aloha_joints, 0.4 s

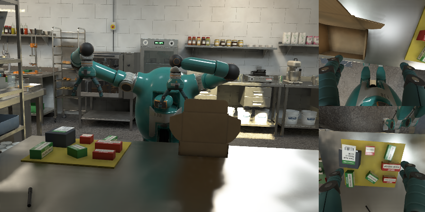R joints -21 111 59 104 115 -104 -62, 355 -425 285, 0 1 -100, 0 100 1, 126, tips 0 -75 146, 12 74 147, -12 74 147. L joints 114 48 -66 109 -72 98 -1, 390 38 239, 0 0 -100, 0 -100 0, 126, tips 0 75 145, 12 -74 147, -12 -74 147. Torso joints 451. Base. Camera 1990 -56 530, -98 1 -18, 0 100 3
[1.993, 0.831, -1.143, 1.894, -1.254, 1.709, -0.024, 1.00, 0.000, 0.075, 0.145, 0.012, -0.074, 0.147, -0.012, -0.074, 0.147, -0.362, 1.930, 1.030, 1.817, 2.002, -1.814, -1.085, 1.00, 0.000, -0.075, 0.146, 0.012, 0.074, 0.147, -0.012, 0.074, 0.147, 0.451, 0.000, 0.000, 0.000]

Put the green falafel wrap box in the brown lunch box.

[1.998, 0.829, -1.141, 1.903, -1.251, 1.708, -0.012, 1.00, 0.000, 0.075, 0.145, 0.012, -0.074, 0.147, -0.012, -0.074, 0.147, -0.357, 1.918, 1.035, 1.825, 1.999, -1.823, -1.082, 1.00, 0.000, -0.075, 0.146, 0.012, 0.074, 0.147, -0.012, 0.074, 0.147, 0.451, 0.035, 0.022, -0.081]
